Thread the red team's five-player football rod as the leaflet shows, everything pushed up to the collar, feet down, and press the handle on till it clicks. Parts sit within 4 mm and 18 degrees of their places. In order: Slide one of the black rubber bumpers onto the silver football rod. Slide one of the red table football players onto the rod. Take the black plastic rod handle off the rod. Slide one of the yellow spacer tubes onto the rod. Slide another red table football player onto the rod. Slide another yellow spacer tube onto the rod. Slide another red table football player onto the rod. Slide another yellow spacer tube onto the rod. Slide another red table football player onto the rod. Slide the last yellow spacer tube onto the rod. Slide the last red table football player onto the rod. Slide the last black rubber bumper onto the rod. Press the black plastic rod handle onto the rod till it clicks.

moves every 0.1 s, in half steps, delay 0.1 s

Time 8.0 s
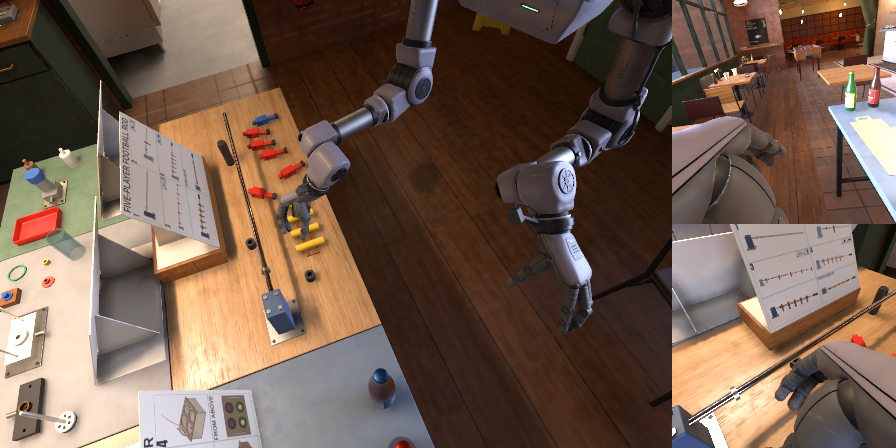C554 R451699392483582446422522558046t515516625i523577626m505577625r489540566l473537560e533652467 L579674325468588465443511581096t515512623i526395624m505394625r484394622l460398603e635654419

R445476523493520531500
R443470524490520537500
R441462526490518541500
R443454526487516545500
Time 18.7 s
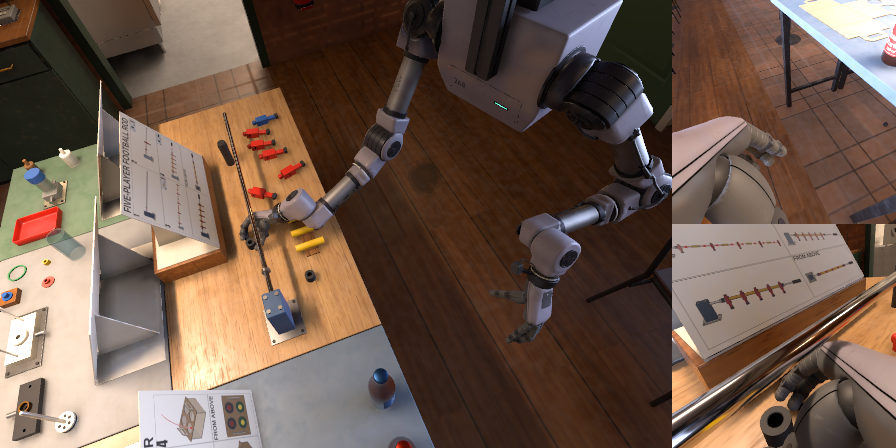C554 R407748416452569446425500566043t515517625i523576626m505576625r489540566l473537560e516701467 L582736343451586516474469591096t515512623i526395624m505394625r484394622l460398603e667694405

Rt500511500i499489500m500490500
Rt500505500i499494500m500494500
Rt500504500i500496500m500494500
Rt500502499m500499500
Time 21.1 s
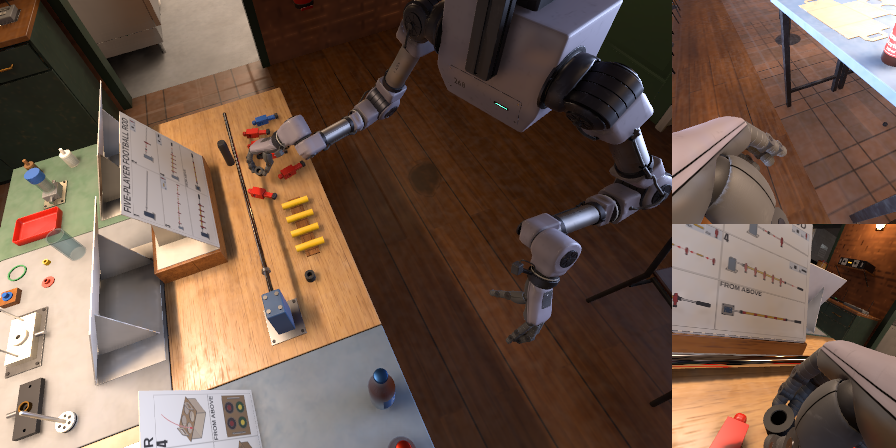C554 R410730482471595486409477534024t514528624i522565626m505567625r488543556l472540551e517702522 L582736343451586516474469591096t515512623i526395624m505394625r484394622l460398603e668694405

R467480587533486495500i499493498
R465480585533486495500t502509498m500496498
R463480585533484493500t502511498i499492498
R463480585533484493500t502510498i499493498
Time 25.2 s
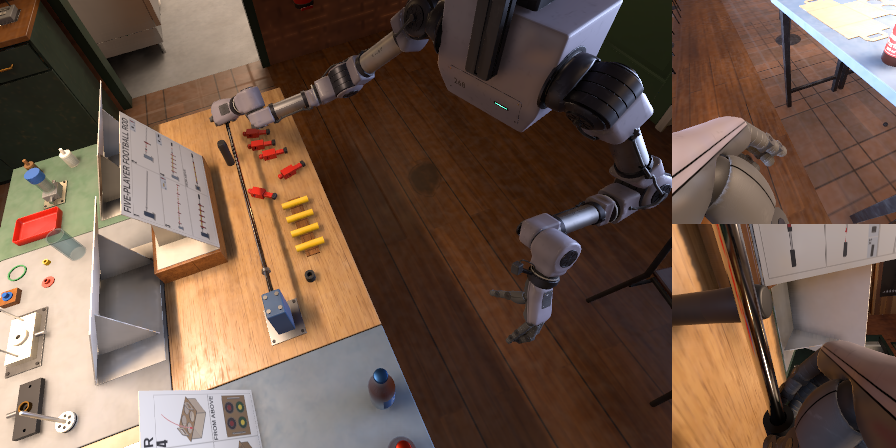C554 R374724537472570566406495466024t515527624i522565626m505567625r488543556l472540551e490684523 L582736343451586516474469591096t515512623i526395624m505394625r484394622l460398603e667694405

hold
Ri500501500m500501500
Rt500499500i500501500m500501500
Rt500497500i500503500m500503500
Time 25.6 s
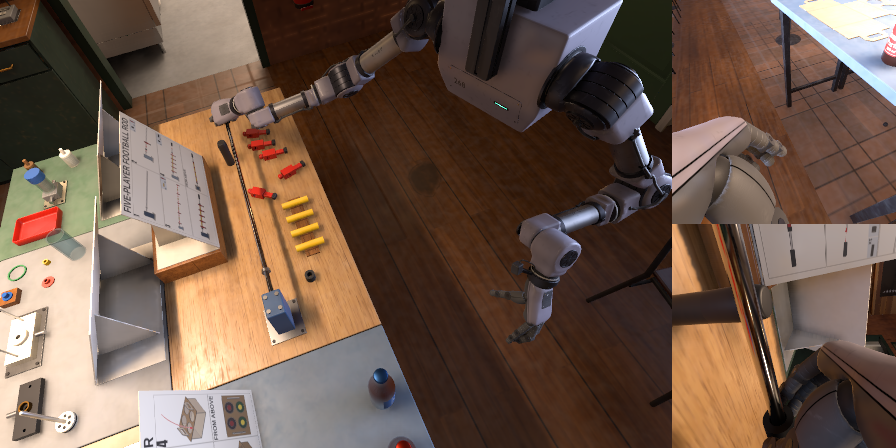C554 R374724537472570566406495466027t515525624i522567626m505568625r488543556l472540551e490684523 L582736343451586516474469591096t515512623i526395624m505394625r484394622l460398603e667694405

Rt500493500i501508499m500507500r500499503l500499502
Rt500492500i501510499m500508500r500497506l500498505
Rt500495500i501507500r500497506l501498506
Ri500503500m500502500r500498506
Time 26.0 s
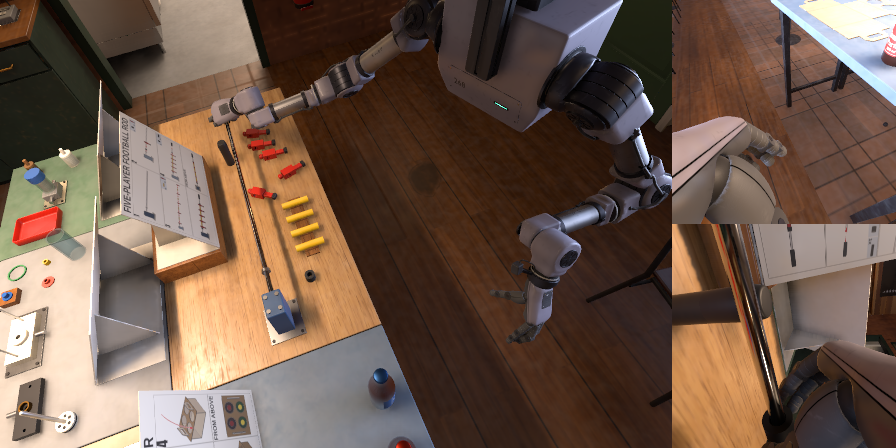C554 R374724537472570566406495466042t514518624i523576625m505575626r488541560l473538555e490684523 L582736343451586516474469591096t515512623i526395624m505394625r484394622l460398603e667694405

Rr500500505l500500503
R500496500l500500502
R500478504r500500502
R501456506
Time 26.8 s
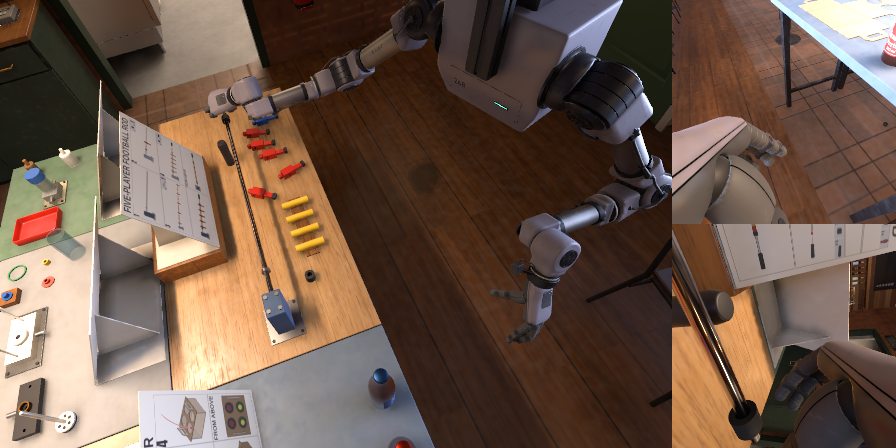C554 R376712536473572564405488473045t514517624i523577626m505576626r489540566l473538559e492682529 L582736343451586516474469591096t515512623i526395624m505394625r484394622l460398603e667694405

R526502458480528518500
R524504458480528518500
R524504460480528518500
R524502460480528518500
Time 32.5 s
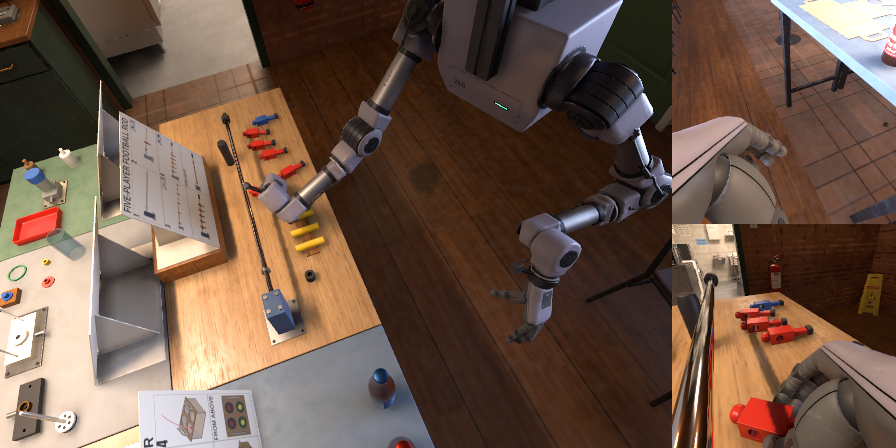C554 R412746465443580520533499594026t515527624i522567625m505567625r489540563l473538556e502693465 L582736343451586516474469591096t515512623i526395624m505394625r484394622l460398603e667694405

R543448492r500500497l500500498
R552446501t501511497i500494498l500501498
R553454511t501513496i499493498m500494497r500501497l500501498
R541466514t501515496i499492498m500493497l500501498
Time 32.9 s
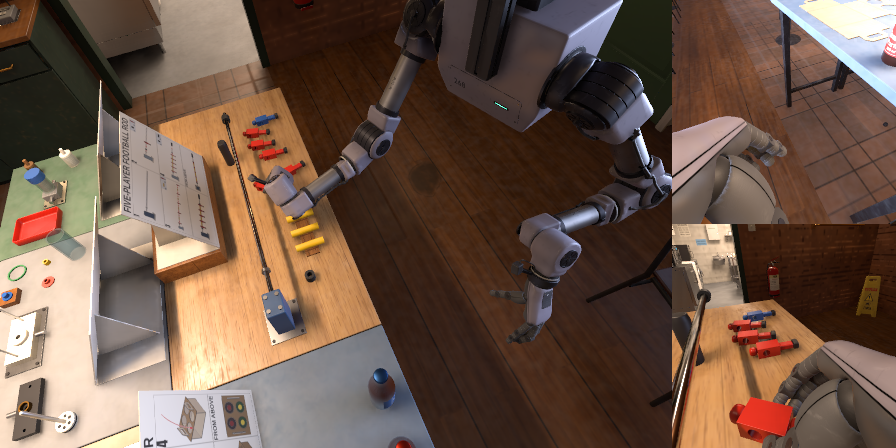C554 R420737464443580520532500595026t515527624i522567625m505567625r489540559l473538554e510699468 L582736343451586516474469591096t515512623i526395624m505394625r484394622l460398603e667694405

R527478511r500501498l500501498
R514488505t501515496m500493498r500501498
Rt501510498i500495499m500495499l500501499
Rr500501499l500501499
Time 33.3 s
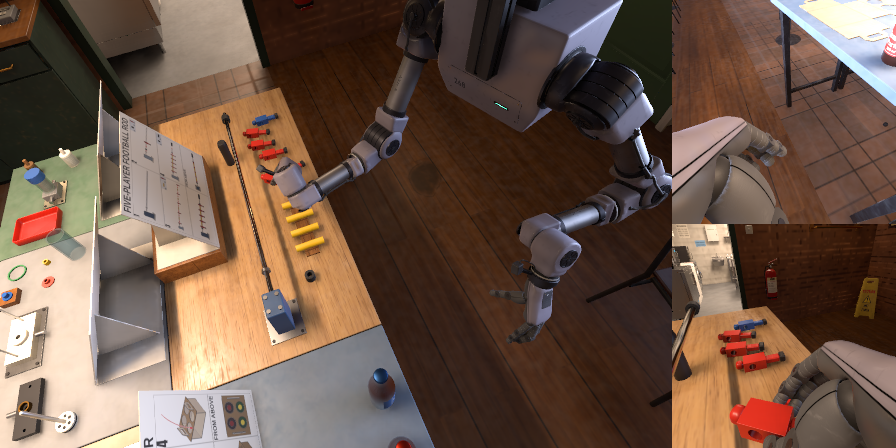C554 R427731467443580520533500595025t515527624i522567625m505567625r488541557l472539552e516702471 L582736343451586516474469591096t515512623i526395624m505394625r484394622l460398603e667694405

Rr500501499
Rr500501500
B499492501
B498479503
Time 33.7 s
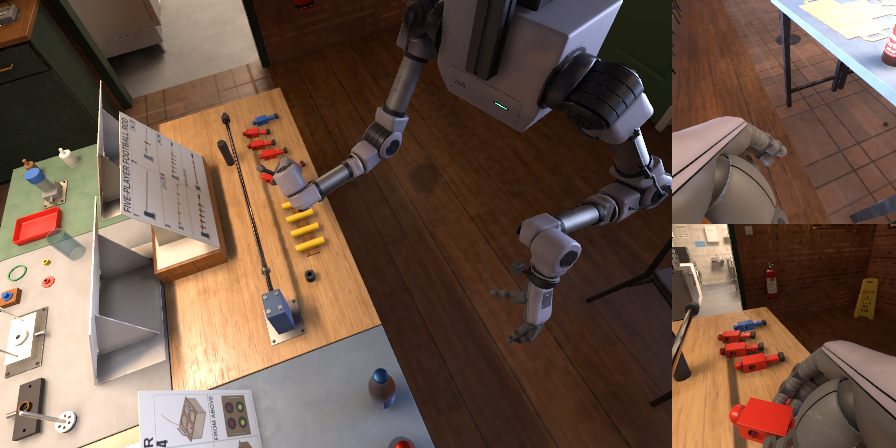C554 R427731467443580520533499594026t515526624i522567625m505567625r488543556l472540551e515702471 L582736343451586516474469591096t515512623i526395624m505394625r484394622l460398603e667694406

B496464505
B495452506
B494445507
B494442508
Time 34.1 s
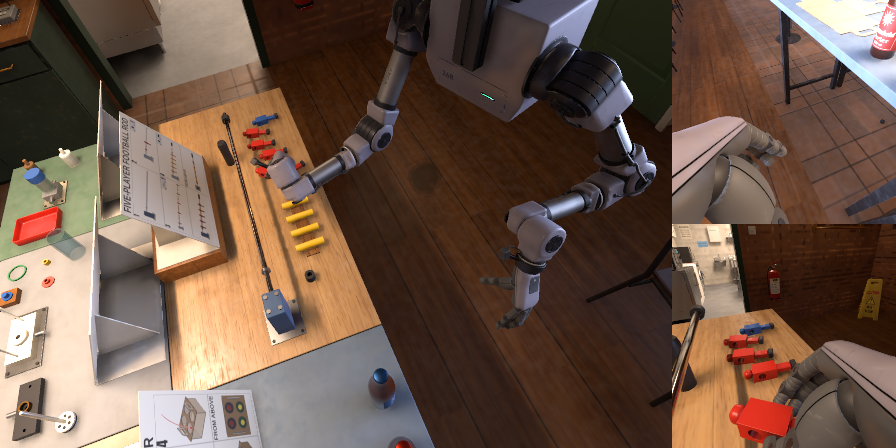C554 R418731479443580520531499595026t515526624i522567625m505567625r488543556l472540551e505702486 L575736357451586515473469591096t515512623i526395624m505394625r484394622l460398603e658694423

B494443508
B495449507
B496460506
B497473504
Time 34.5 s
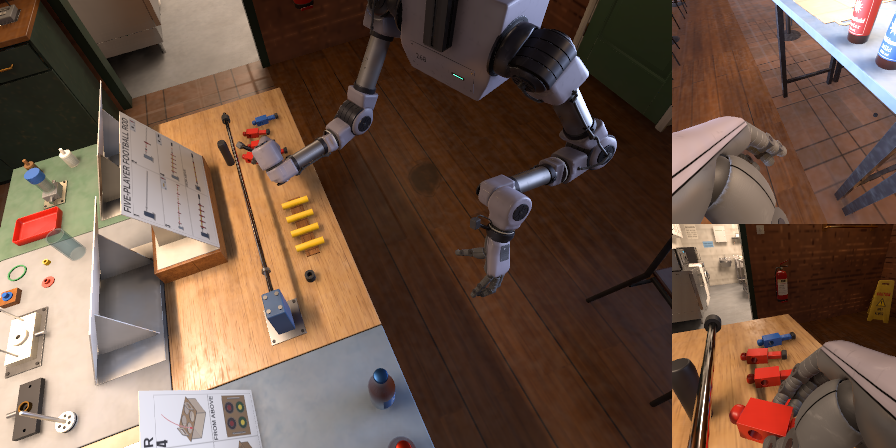C554 R404731496442580518529499596026t515526624i522567625m505567625r488543556l472540551e492702503 L564736378451586514470468590096t515512623i526395624m505394625r484394622l460398603e646694444

B499487502
hold
hold
hold
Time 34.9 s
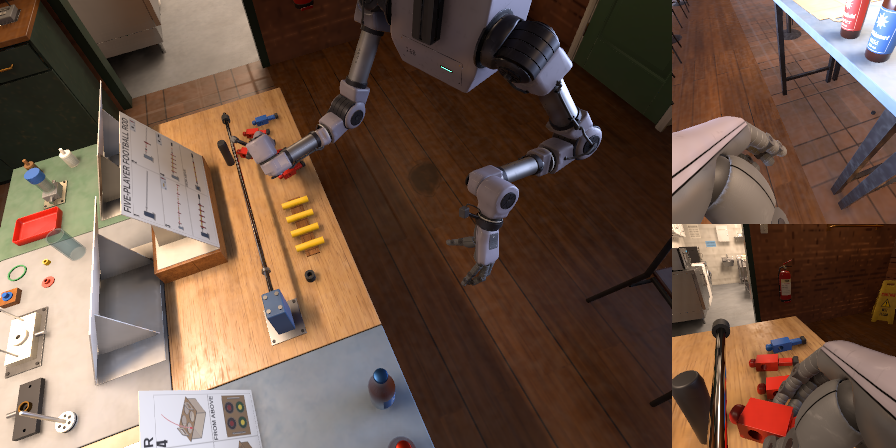C554 R401731498442580518529499596026t515526624i522567625m505567625r488543556l472540551e490702506 L562736381451586513470469590096t515512623i526395624m505394625r484394622l460398603e645694447

hold
hold
hold
R502496520500494502500
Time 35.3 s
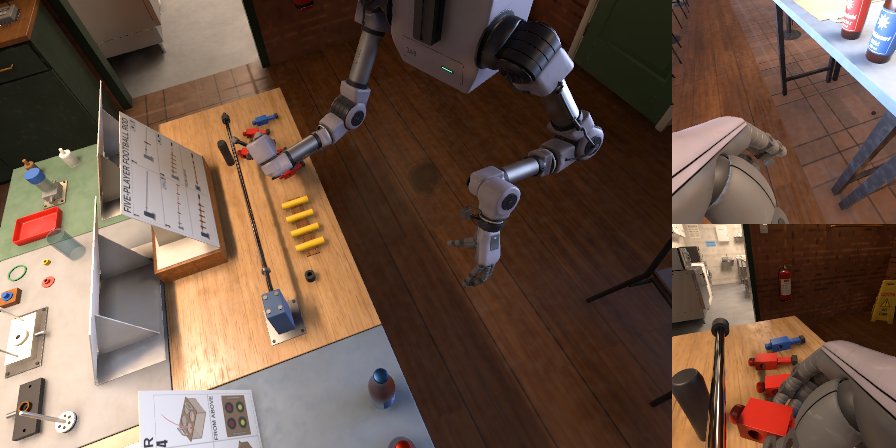C554 R402731498442580518529499596026t515526624i522567625m505567625r488543556l472540551e490702506 L562736381451586513470469590096t515512623i526395624m505394625r484394622l460398603e645694447

R503494547500488502500
R504492577500482502500
R500488597500478504500
R497486608499474506500
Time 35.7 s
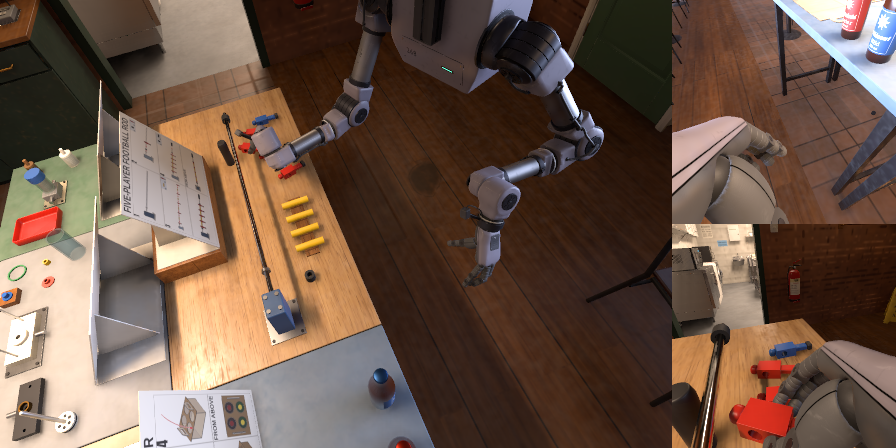C554 R402730510440579511519500598026t515526624i522567625m505567625r488543556l472540551e495708522 L562736381451586513470469590096t515512623i526395624m505394625r484394622l460398603e645694447

R493484610501472506500
R483484605501472506500
R474484602499472506500
R460484601499472506500
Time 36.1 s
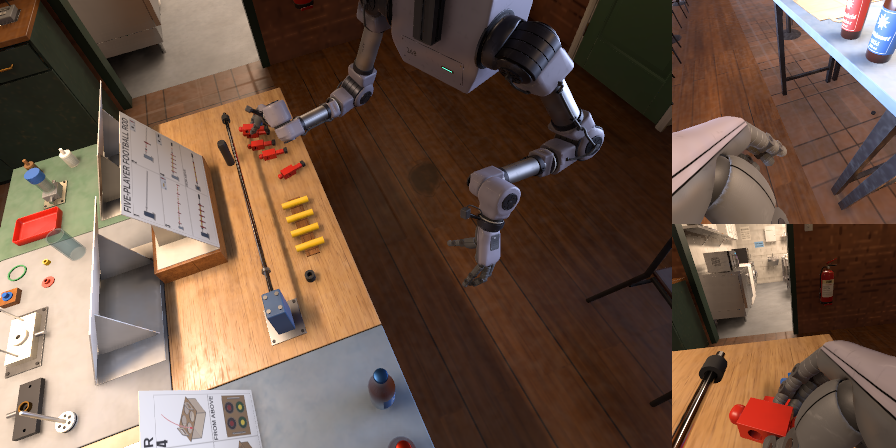C554 R400727530436576500500500600026t515526624i522567625m505567625r488543556l472540551e498708546 L562736381451586514470468590096t515512623i526395624m505394625r484394622l460398603e645694447

R450484594499472506500t501512497i500494499m500494498
R441484587499472506500t501514496i500493498m500493497
R436484580500474504500t502516496i499492498m500492497
R430490557500480504500
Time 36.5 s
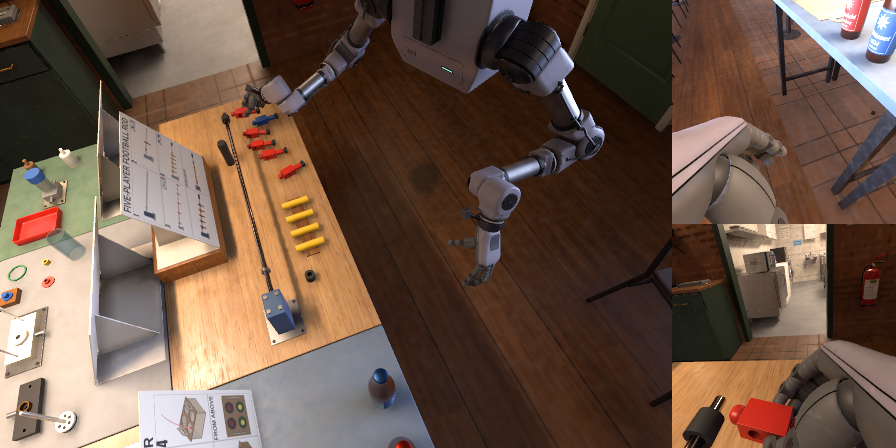C554 R388723552434573484477500597025t515527624i522567625m505567625r488543556l472540551e489684587 L562736381451586514470468590096t515512623i526395624m505394625r484394622l460398603e645694447

R426498533500486504500
R439506506500492502500m500493498
R457506492
R477504492
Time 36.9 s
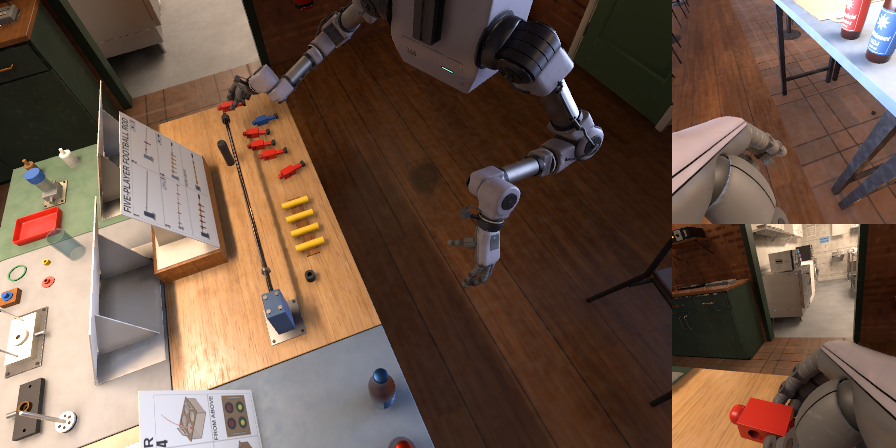C554 R374723557434572477467500594025t515527624i522567625m505567625r488543556l472540551e483682586 L562736381451586513470469590096t515512623i526395624m505394625r484394622l460398603e645694447

Rt501513497i500494499m500494498
R500502500t501510497i500495498m500495498
hold
hold
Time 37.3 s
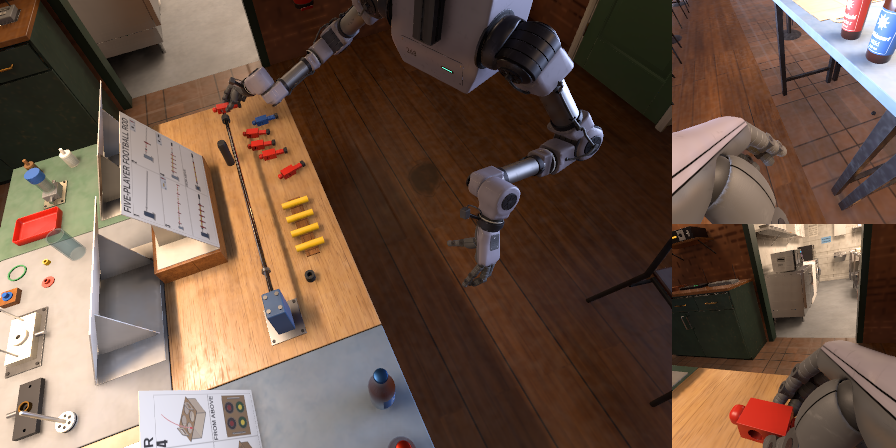C554 R373723557434572478467500595026t515527624i522567625m505567625r488543556l472540551e483683584 L562736381451586513470469590096t515512623i526395624m505394625r484394622l460398603e645694447

Ri500495499
R503500494
R508502485
R510504481
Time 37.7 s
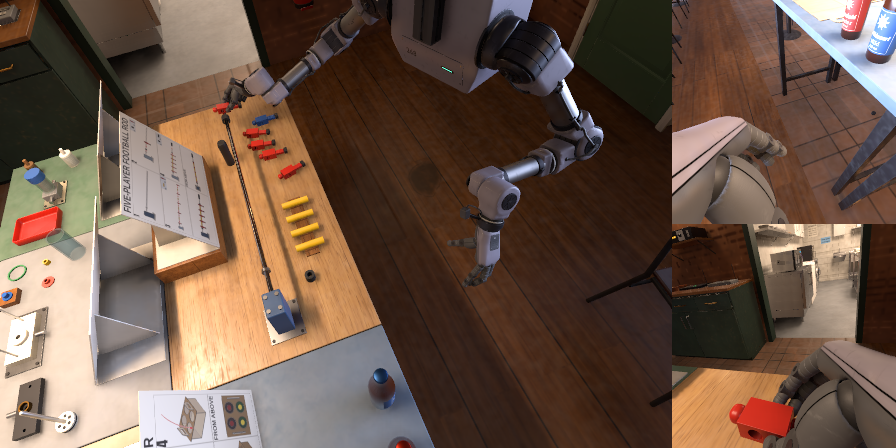C554 R373724556434572478468500595026t515526624i522567625m505567625r488543556l472540551e483684583 L562736381451586513470469590096t515512623i526395624m505394625r484394622l460398603e645694447

R510504481
R511500475
R512498463
R514500459
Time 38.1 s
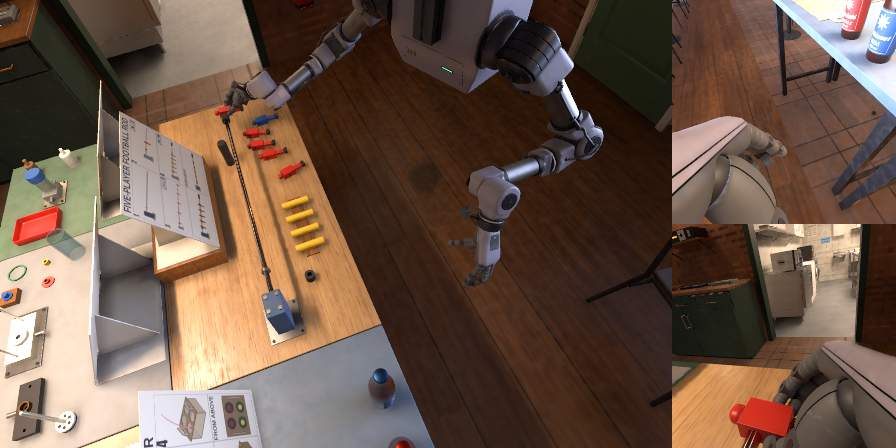C554 R375724550434572478468499595026t515527624i522567625m505567625r488543556l472540551e485689578 L562736381451586513470469590096t515512623i526395624m505394625r484394622l460398603e645694447

R512502463
R509500475
R503500488
Ri500493499
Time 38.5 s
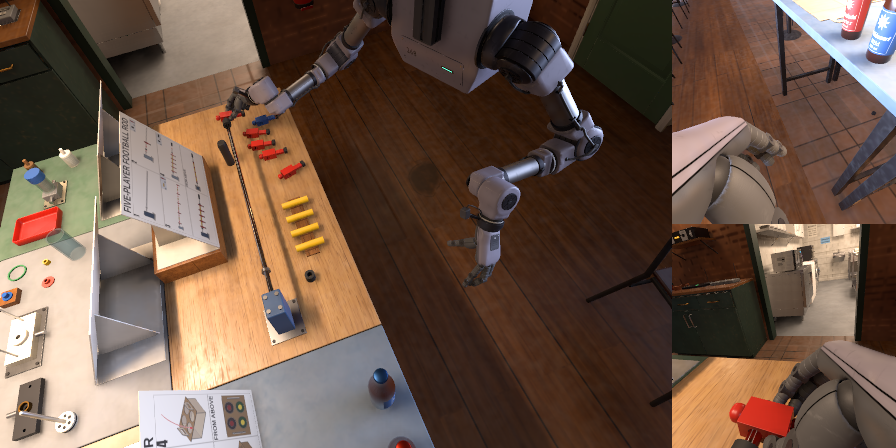C554 R378724544434572478468499595026t515527624i522568625m505567625r488543556l472540551e487693574 L562736381451586513470469590096t515512623i526395624m505394625r484394622l460398603e645694447

Rt501512497i499491498m500493498
Rt501514497m500492498
Rt500507499i500495499m500496499
Rt500499500i500500499m500500499
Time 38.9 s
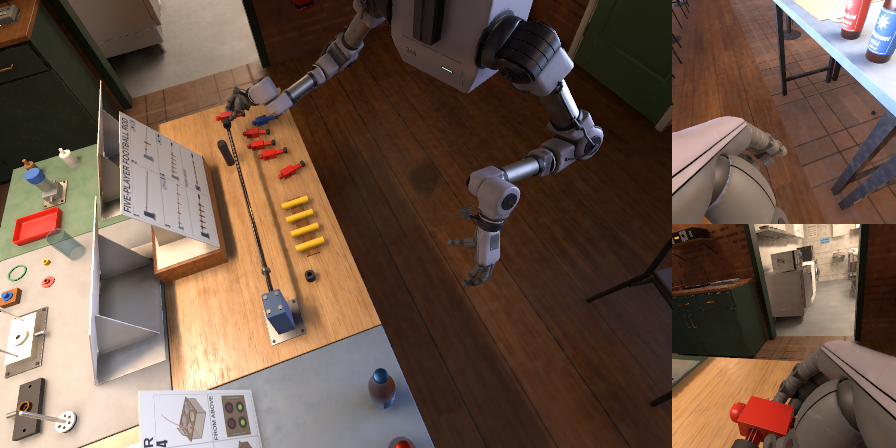C554 R378724544434572478468499595026t515528624i522568626m505568625r488543556l472540551e487693573 L562736381451586513470469590096t515512623i526395624m505394625r484394622l460398603e645694447

Ri500501500m500500499
Rt500499500m500501500
Rt500499500i500501500m500501500
Rt500499500i500501500m500501500
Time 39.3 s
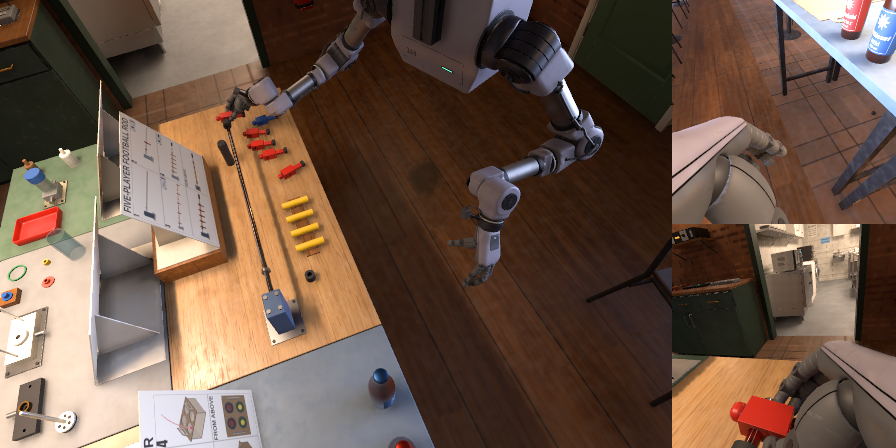C554 R378724544434572478468500595029t515526624i523570625m505569625r488543556l472540551e487693573 L562736381451586513470469590096t515512623i526395624m505394625r484394622l460398603e645694447

Rt500494500i501506500m500505500
Rt500489500i501510500m500508500r500498505l500499504
Rt500491500i501510500r500497506
Ri500504500r500497507l500499504
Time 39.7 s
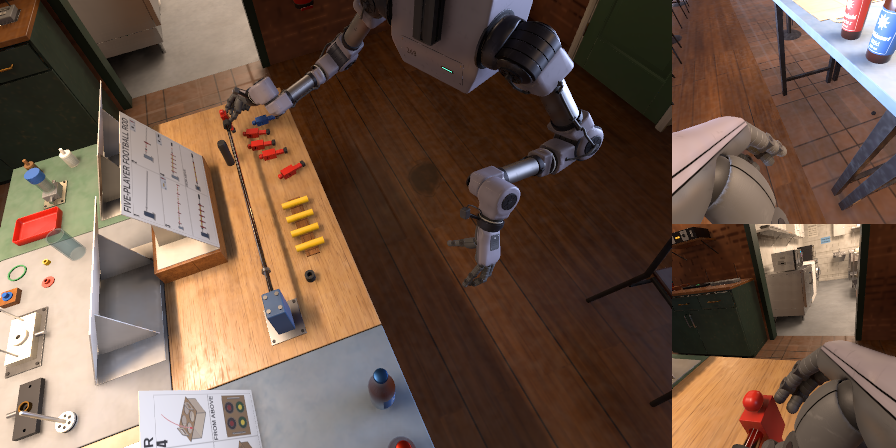C554 R378724544434572478468500595043t515519624i523577625m505576625r488541559l472540553e487693573 L562736381451586513470469590096t515512623i526395624m505394625r484394622l460398603e645694447

Rr500499505l500499504
Ri500498500m500501500r500500504l500499504
R512496505t500499501l500499504
R531492511l500499502
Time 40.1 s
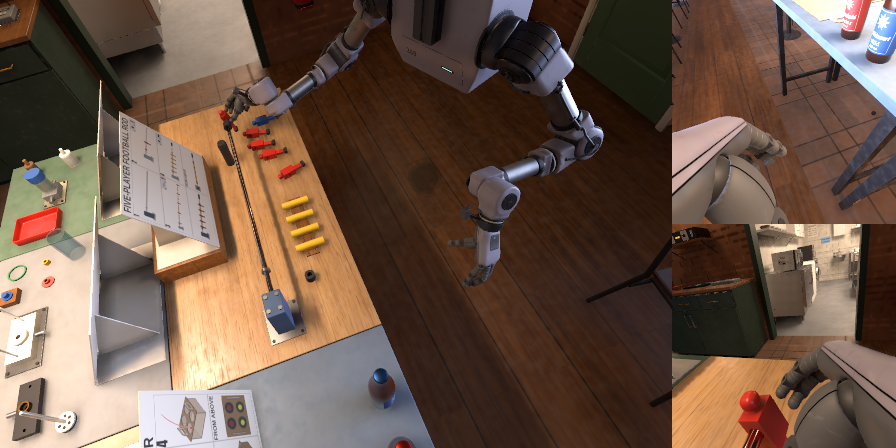C554 R378724544434572478468500595048t515516624i523579625m505578625r489540565l473538558e487693575 L562736381451586513470469590096t515512623i526395624m505394625r484394622l460398603e645694447

R545486517502496496500
R549476515505488490500
R532470505509478487500
R505474492512472483500
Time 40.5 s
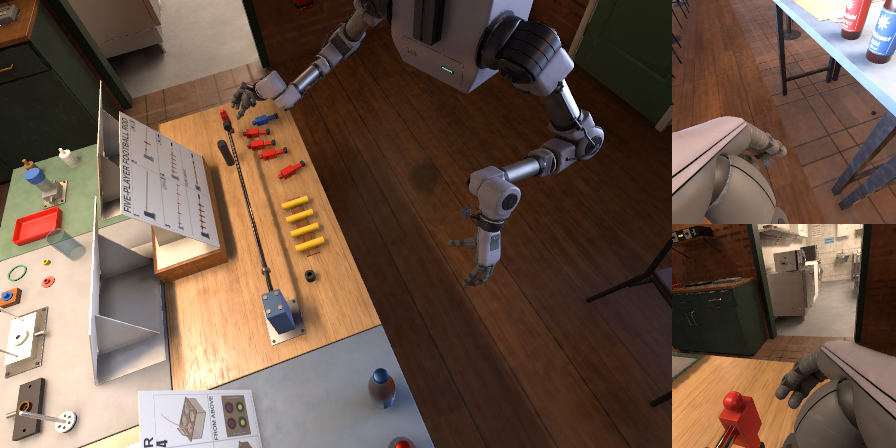C554 R386721546437574477464499593049t515515625i523578625m505579625r489540566l473538559e489686585 L562736381451586513470469590096t515512623i526395624m505394625r484394622l460398603e645694447

R486476482514468481500
R480476480514468481500
R482476482514468481500
R482476482514470481500
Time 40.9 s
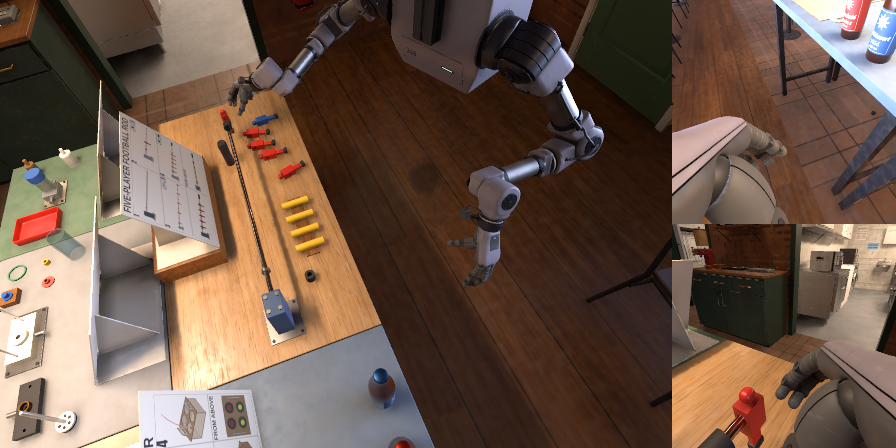C554 R385716543453584472444496583049t515515625i523578625m505579625r489540566l473538559e482672593 L562736381451586513470469590096t515512623i526395624m505394625r484394622l460398603e645694447

R480476480514470481500
R480478478514468481500
R482478480514470481500
R482476482514470481500
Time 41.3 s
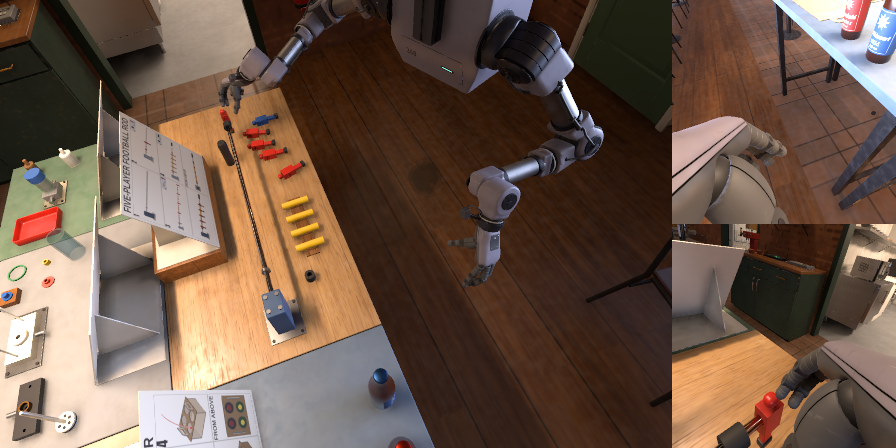C554 R382711539475593473424498565049t515515625i523578625m505579625r489540566l473538559e472664593 L562736381451586513470469590096t515512623i526395624m505394625r484394622l460398603e645694447

R480478480512468481500
R480478480514468481500
R482480480514470483500
R484482478514468485500
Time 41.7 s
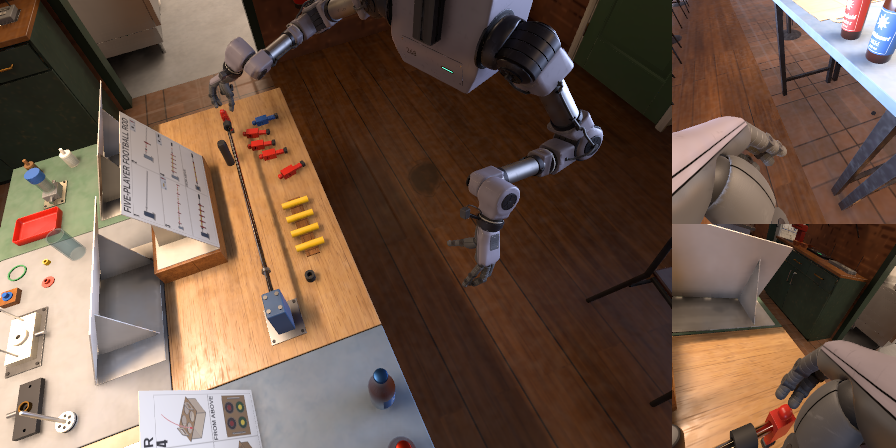C554 R379707535492597478412504548049t515515625i523578625m505579625r489540566l473538559e469666588 L562736381451586513470469590096t515512623i526395624m505394625r484394622l460398603e645694447

R484484478514466485500
R484484478513466487500
R486486479513464489500
R488488481513464489500
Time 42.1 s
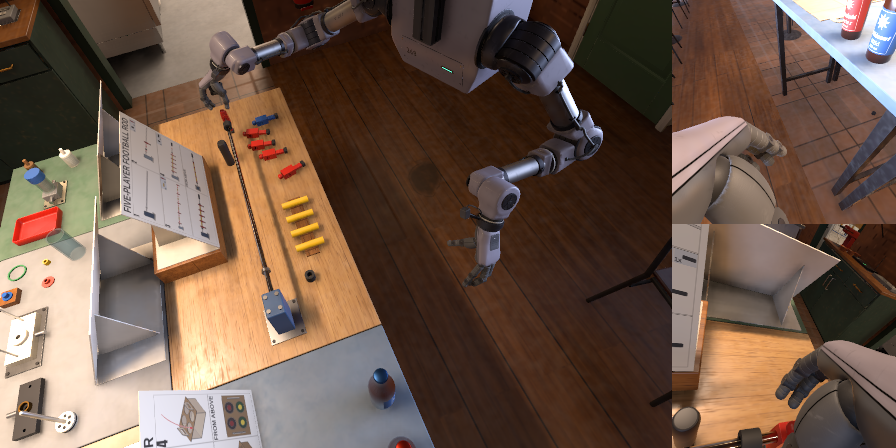C554 R376703531507599487404510525049t515515625i523578625m505579625r489540566l473538559e463673576 L562736381451586513470469590096t515512623i526395624m505394625r484394622l460398603e644694447

R490490481511464491500
R490492479509464493500
R492496481509464495500
R494498481509464495500
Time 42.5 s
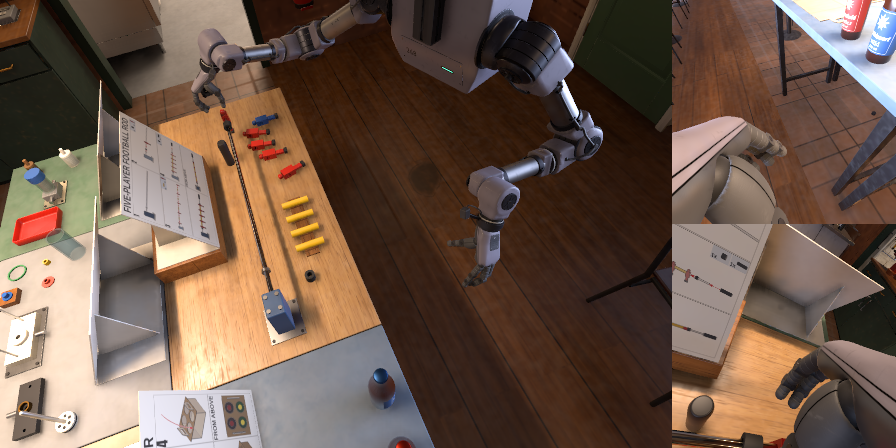C554 R374701527516599498401516500049t515515625i523578625m505579625r489540566l473538559e459676565 L562736381451586513470469590096t515512623i526395624m505394625r484394622l460398603e645694447

R496500483508462497500
R496500483506462499500
R498502484504462500500
R500504484502462502500
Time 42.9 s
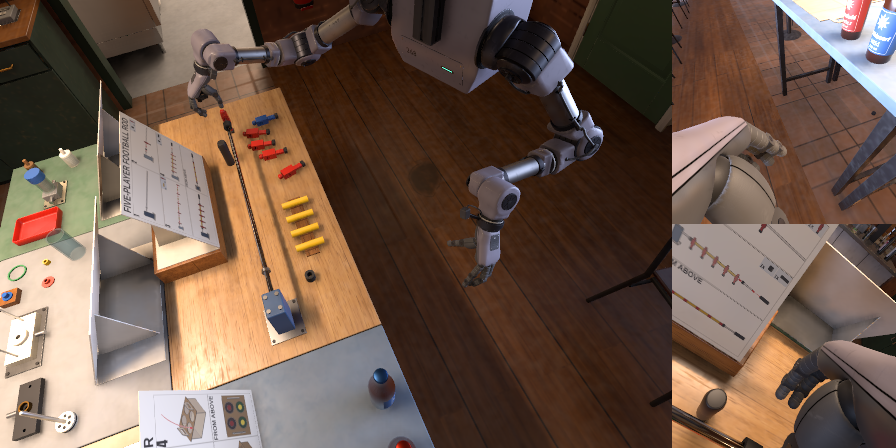C554 R372701523518598510407520470049t515515625i523578625m505579625r489540566l473538559e456676559 L562736381451586513470469590096t515512623i526395624m505394625r484394622l460398603e645694447

R502506484502462502500
R501508486502462504500
R501510486499462506500
R505512488497462506500
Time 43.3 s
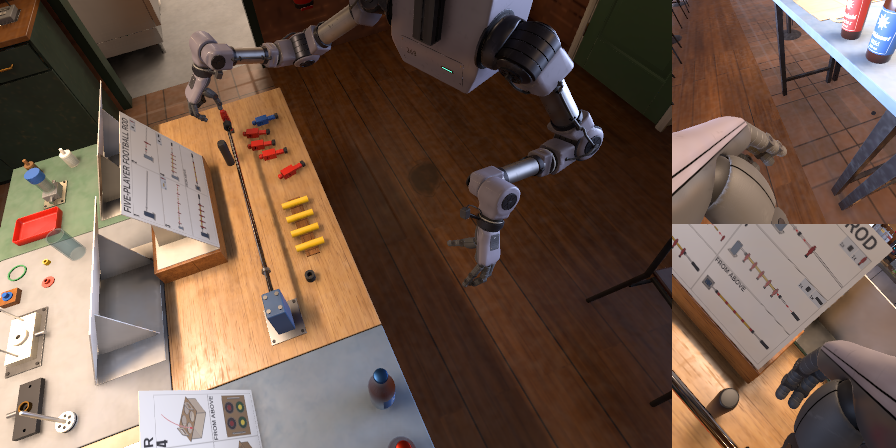C554 R372702520513598515417519447049t515515625i523578625m505579625r489540566l473538559e456676558 L562736381451586513470469590096t515512623i526395624m505394625r484394622l460398603e645694447

R505514490495462506500
R505514490495462506500
R505514490495464506500
R505514488495464508500
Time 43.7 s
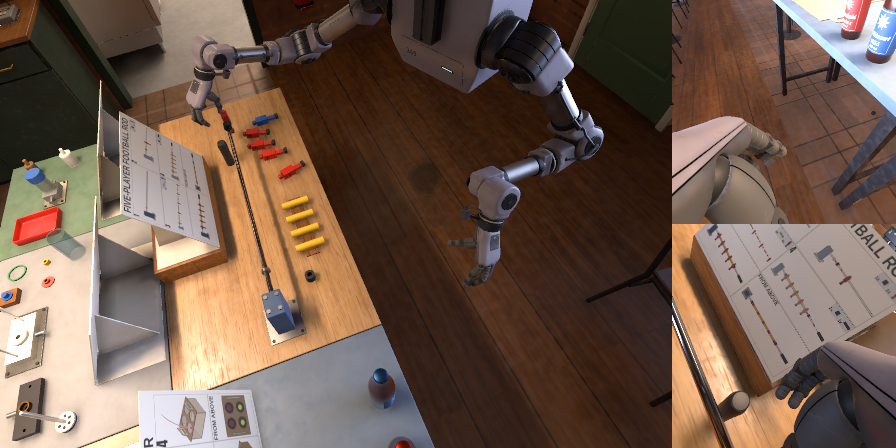C554 R373705518503599515438513423049t515515625i523578625m505579625r489540566l473538559e457675562 L562736381451586513470469590096t515512623i526395624m505394625r484394622l460398603e645694447

R505514488495464508500
R507514491495462506500
R507514491495462506500
R505514492495464508500
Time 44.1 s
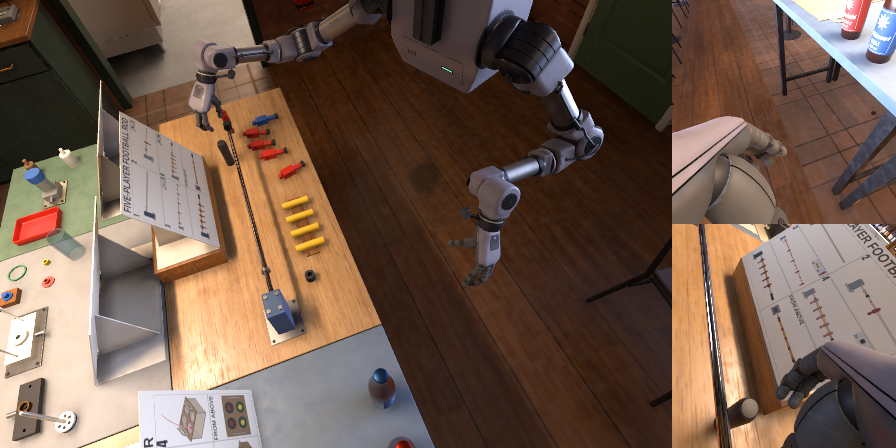C554 R374708515495599512458509410049t515515625i523578625m505579625r489540566l473538559e457675563 L562736381451586513470469590096t515512623i526395624m505394625r484394622l460398603e645694447

R505516490495464508500
R505516490495462506500
R505514490495462506500
R505512490495462508500
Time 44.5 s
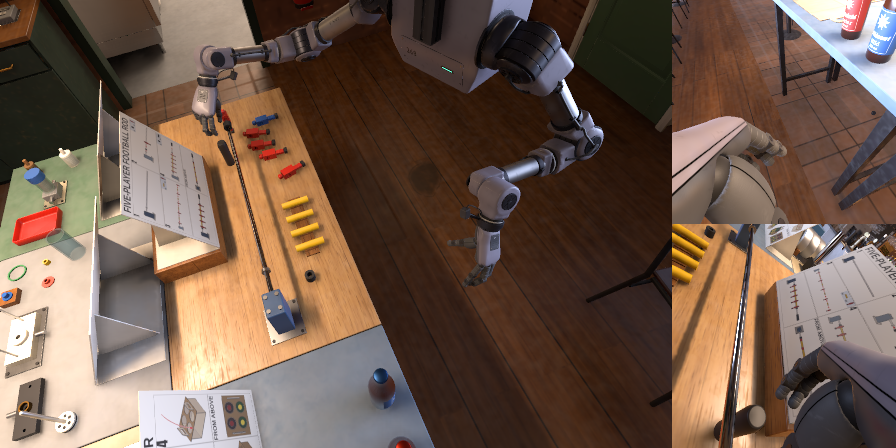C554 R375711513486599505488504401049t515515625i523578625m505579625r489540566l473538559e456674562 L562736381451586513470469590096t515512623i526395624m505394625r484394622l460398603e645694447

R505516490495462508500
R505518490495464506500
R503524490498472504500
R501534494500480504500
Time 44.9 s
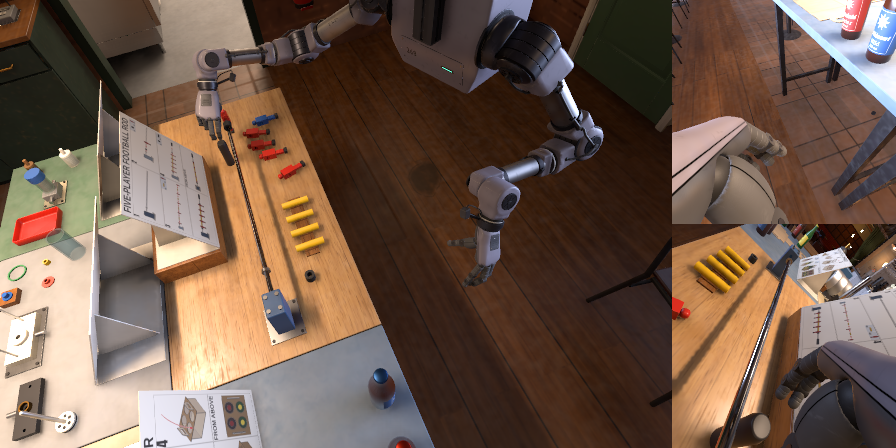C554 R376715511481598497515500401049t515515625i523578625m505579625r489540566l473538559e454675558 L562736381451586513470469590096t515512623i526395624m505394625r484394622l460398603e645694447

R500530496500490502500
hold
hold
hold
